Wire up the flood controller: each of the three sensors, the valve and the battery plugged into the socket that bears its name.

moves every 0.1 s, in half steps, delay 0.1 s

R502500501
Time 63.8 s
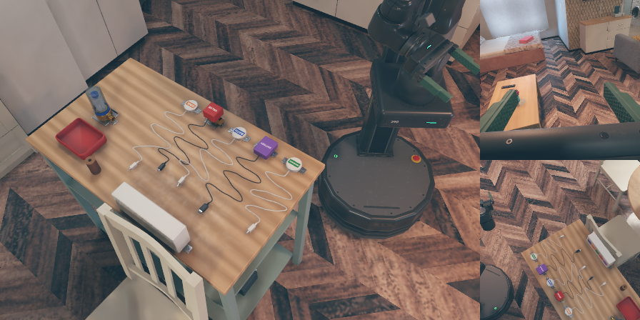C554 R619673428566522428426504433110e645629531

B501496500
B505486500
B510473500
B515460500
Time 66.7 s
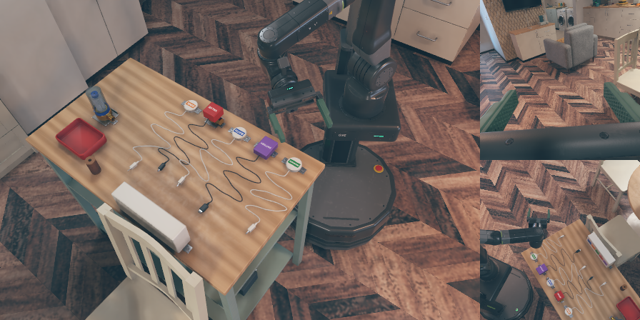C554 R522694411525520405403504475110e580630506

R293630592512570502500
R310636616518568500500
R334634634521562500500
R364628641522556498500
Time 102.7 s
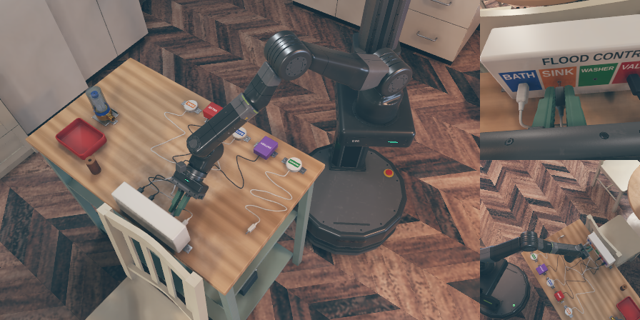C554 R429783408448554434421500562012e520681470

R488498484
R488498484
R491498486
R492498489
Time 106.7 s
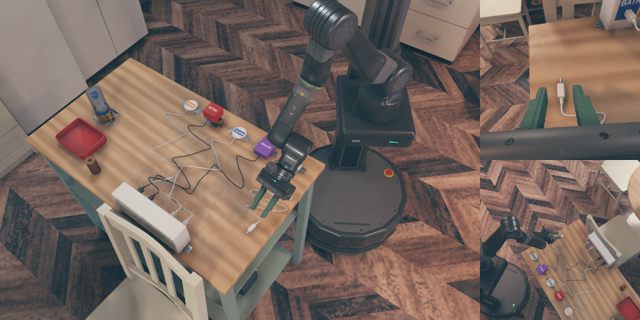C554 R496779405446560442427499568032e545656468

hold
R492516494
R483536484
R482548479500502500500
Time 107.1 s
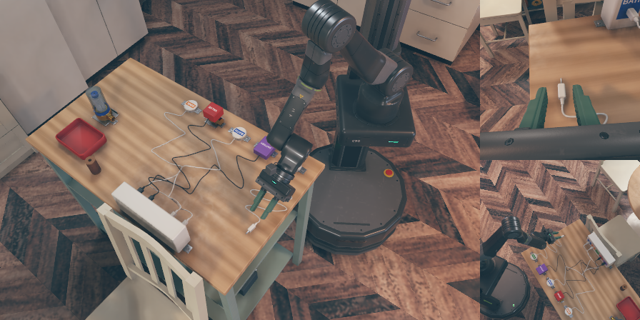C554 R495782403446560441426500568032e544658467

R482544479
R484538483
R487530486
R493518492
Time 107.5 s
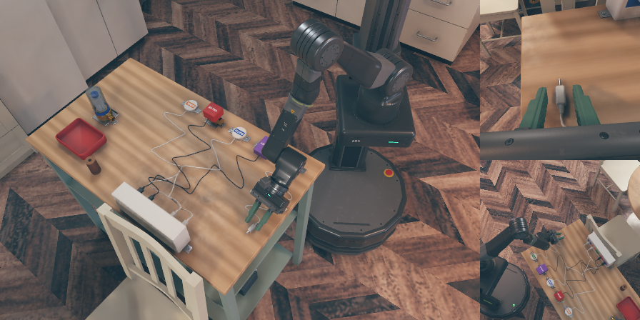C554 R491791399445560442427500568032e537667461

hold
hold
hold
R501498503500500500468
hold
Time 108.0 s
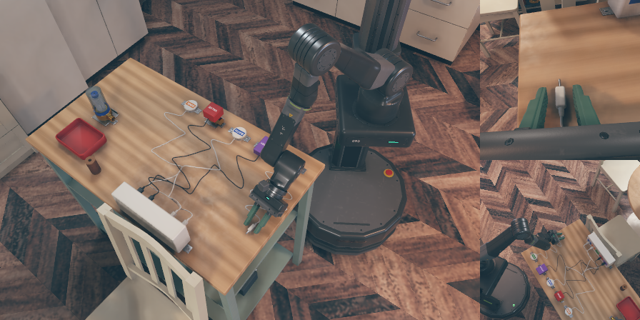C554 R490793398445560442427500568032e536669460

hold
hold
hold
hold
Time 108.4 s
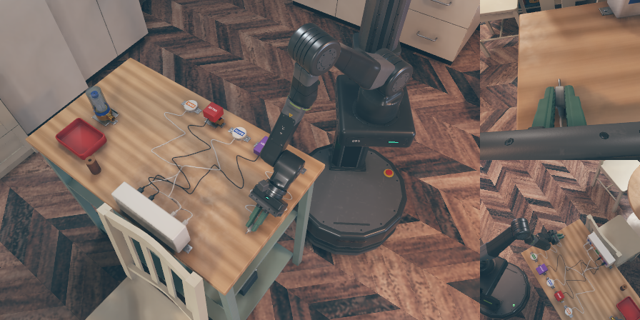C554 R490793398445560442427500568012e536669460

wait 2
R490474506
R478454511500498500500
R473448513
R471454512500498500500
R471456512500498500500
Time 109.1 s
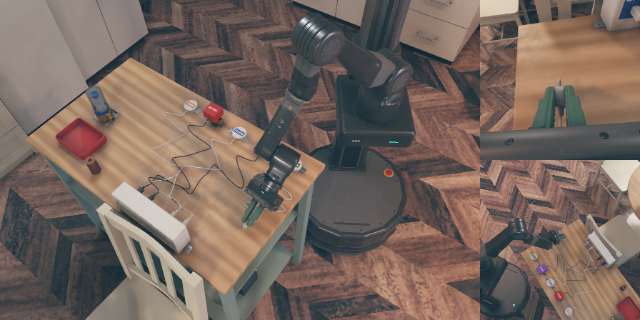C554 R486786400446560441426500568012e538664464

R470458514500498500500
R465468515
R458480519500498500500
R456484520
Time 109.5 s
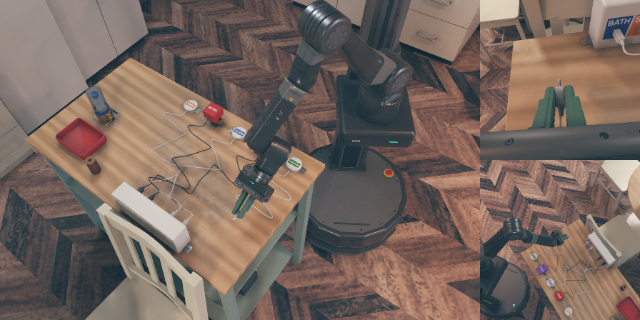C554 R479778403447560440425500566012e542659468

R450484521
R434488526500498500500
R414490534500496500500
R404492540
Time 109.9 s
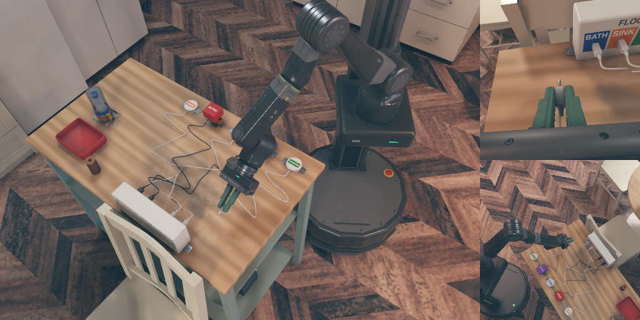C554 R467775407448560439424500565012e540659470

R404492540502498501500
R404492540501498503500
R405492538499496502500
R411494536
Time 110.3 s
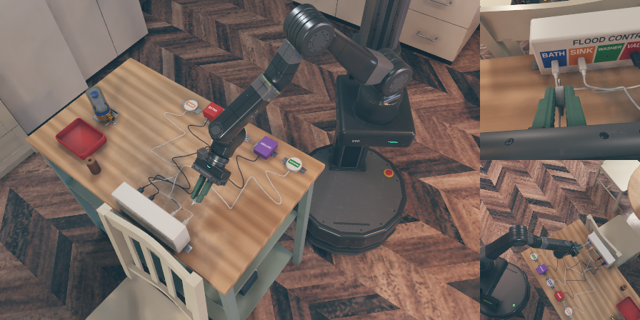C554 R445773415450560438422500563012e532665473

R418500531500498500500
R433518516
R449536502
R469544490
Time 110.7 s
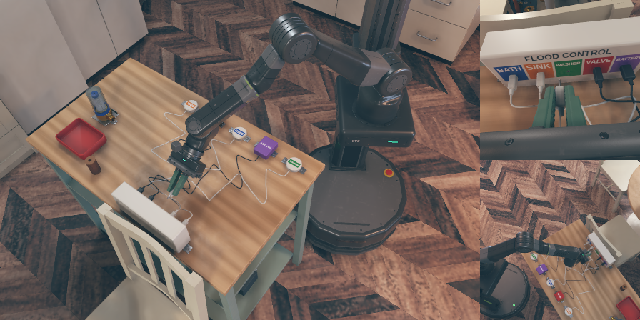C554 R427775421451560437421500561012e523674476

R484540487
R496522491
R501506498
hold
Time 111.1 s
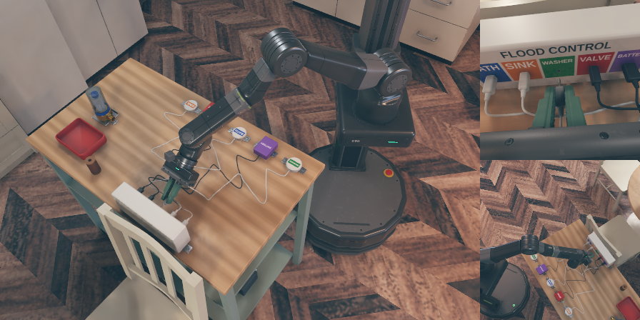C554 R422783419451560437421500562012e518682474

R502498501
R500498500
R497498494500498500500
R491498486
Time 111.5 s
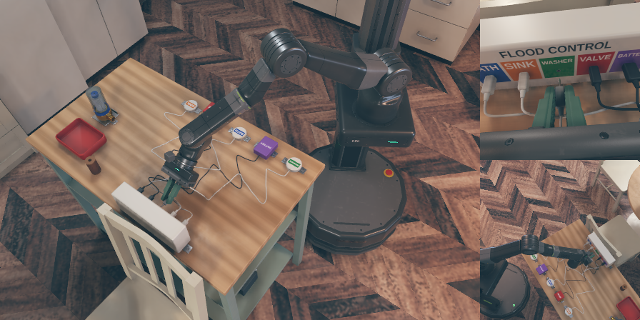C554 R422783419451560437421500562012e518683474

R488498484
R489498483
R491498484
R490496485499500502500
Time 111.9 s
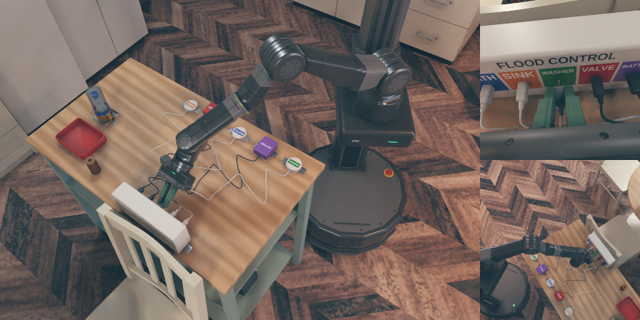C554 R419783416452561437421500561012e517685472

R487496482
R485496481
R487496482
hold
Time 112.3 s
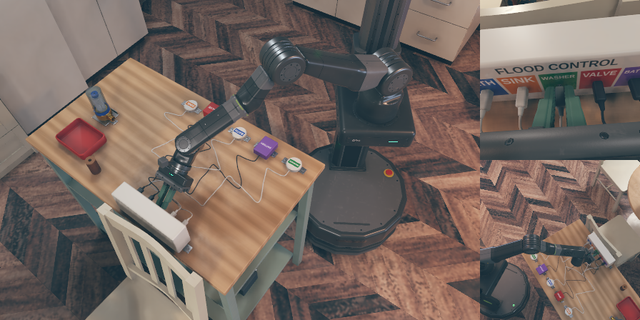C554 R418783414452561437420500561012e517687471

hold
hold
R490498485
R487498482
hold
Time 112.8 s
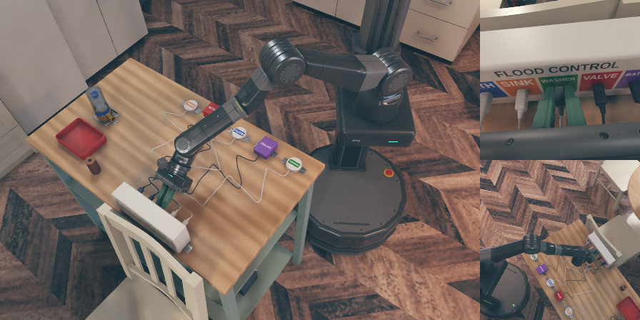C554 R418783414452561437421500561012e517688470

hold
R490498488
R495498493
R499496497
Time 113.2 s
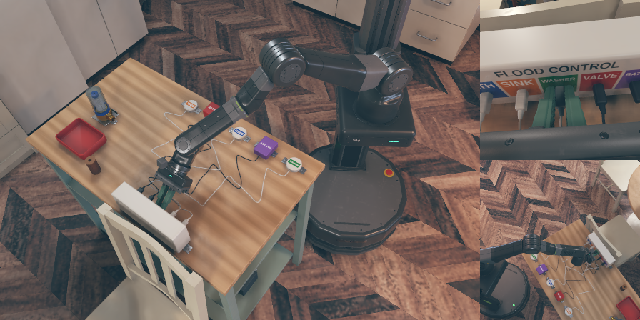C554 R418783414452561437421501561012e516688470

R504496502
hold
R504496502
hold
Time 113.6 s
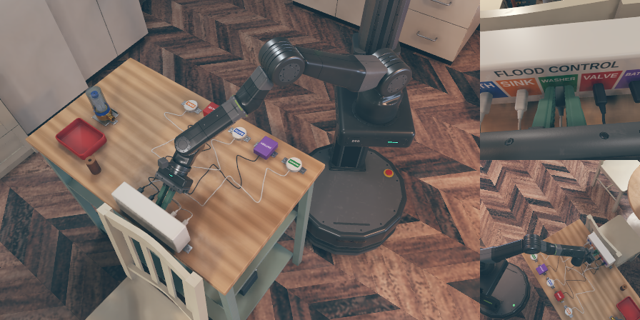C554 R418783414451560437421500561012e517687471

hold
R504496502500500500520
hold
hold
hold
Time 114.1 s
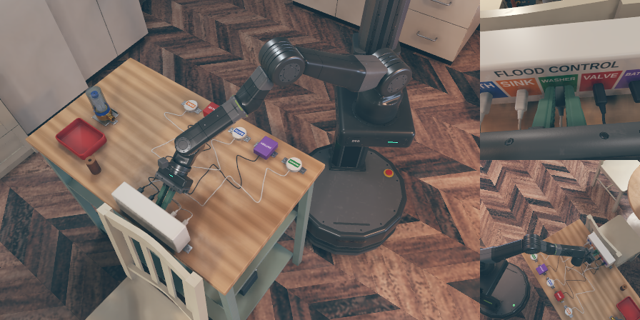C554 R418783414451560437421500561012e517687471

hold
hold
R508490511
R520474526
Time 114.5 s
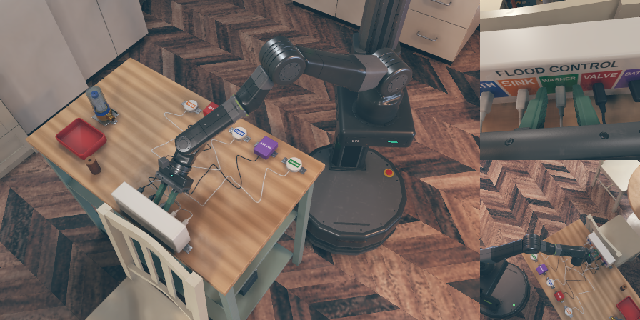C554 R418783414451560437421500561032e517687471

R532454542
R543442552
R546436558
R547436561
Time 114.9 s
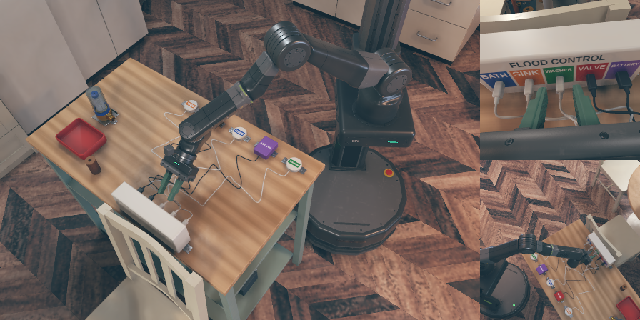C554 R424775422451560437421500561032e522676476

R543444555
R536454544
R524470527
R511486513
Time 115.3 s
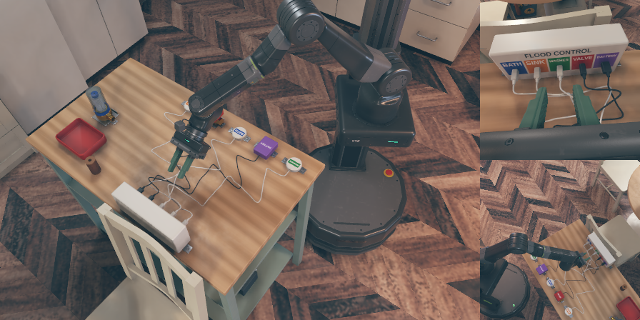C554 R433763433451560437421500561032e530663484

hold
R500498500
hold
hold
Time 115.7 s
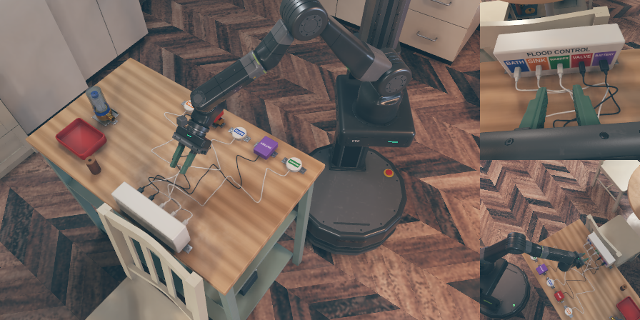C554 R434761435451560437421500561032e531661485

hold
hold
hold
hold
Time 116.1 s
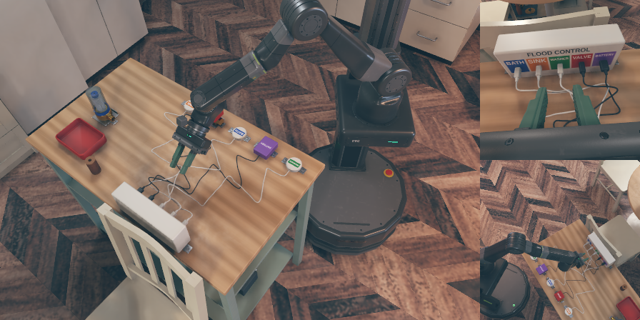C554 R434761435451560437421500561032e531661485

hold
hold
hold
hold
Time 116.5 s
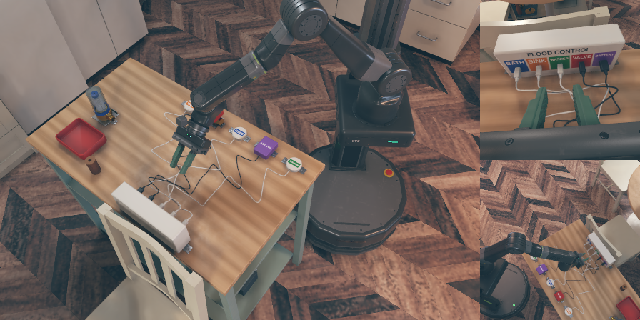C554 R434761435451560437421500561032e531662485

done
